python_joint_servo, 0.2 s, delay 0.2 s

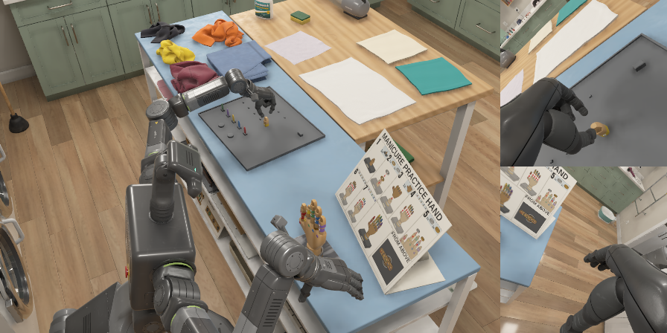R joints 156 69 -87 94 -83 108 -154, 412 -399 322, 0 0 -100, 100 0 0, 96, tips 15 -12 123, 21 106 124, 4 106 125, -13 107 122, -28 104 102. L joints 123 84 -96 81 80 -64 14, 532 604 72, 7 2 -100, -96 -28 -7, 12, tips 15 -28 124, 15 -66 125, 6 -44 74, -10 -40 66, -21 -39 60. Torso joints 146. Base. Camera 145 -986 1296, 14 72 -68, 97 -24 -5
right.servo_j([2.730, 1.212, -1.516, 1.643, -1.440, 1.885, -2.686])
right.gripper.move(0.096)
right.move_thumb(0.015, -0.012, 0.123)
right.move_index(0.021, 0.106, 0.124)
right.move_middle(0.004, 0.106, 0.125)
right.move_ring(-0.013, 0.107, 0.122)
right.move_little(-0.028, 0.104, 0.102)
left.servo_j([2.145, 1.474, -1.680, 1.419, 1.400, -1.118, 0.246])
left.gripper.move(0.012)
left.move_thumb(0.015, -0.028, 0.124)
left.move_index(0.015, -0.066, 0.125)
left.move_middle(0.006, -0.044, 0.074)
left.move_ring(-0.010, -0.040, 0.066)
left.move_little(-0.021, -0.039, 0.060)
torso.move(0.146)
base.move(0.000, 0.000, 0.000)

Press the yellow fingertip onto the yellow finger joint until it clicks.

left.servo_j([2.115, 1.490, -1.690, 1.439, 1.395, -1.079, 0.259])
